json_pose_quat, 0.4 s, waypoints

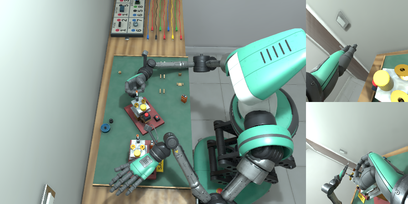R 581 -46 184, -28 94 18, 96 28 -1, 0, tips 18 37 106, 20 52 108, 7 44 68, -10 41 60, -21 40 55. L 585 316 124, 36 31 -88, -67 -57 -47, 29, tips 55 -104 74, 26 -143 97, 4 -153 102, -18 -145 97, -40 -122 85. Base. Camera 485 662 1157, 2 -57 -82, -100 -3 0
{"right": {"position": [0.581, -0.046, 0.184], "rotation": [0.618, -0.388, -0.509, -0.456], "gripper": 0.000, "thumb": [0.018, 0.037, 0.106], "index": [0.020, 0.052, 0.108], "middle": [0.007, 0.044, 0.068], "ring": [-0.010, 0.041, 0.060], "little": [-0.021, 0.040, 0.055]}, "left": {"position": [0.585, 0.316, 0.124], "rotation": [0.221, -0.881, 0.406, -0.101], "gripper": 0.029, "thumb": [0.055, -0.104, 0.074], "index": [0.026, -0.143, 0.097], "middle": [0.004, -0.153, 0.102], "ring": [-0.018, -0.145, 0.097], "little": [-0.040, -0.122, 0.085]}, "base": [0.000, 0.000, 0.000]}

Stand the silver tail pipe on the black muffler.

{"right": {"position": [0.580, -0.046, 0.176], "thumb": [0.018, 0.039, 0.105], "index": [0.020, 0.049, 0.107], "middle": [0.007, 0.044, 0.067]}}
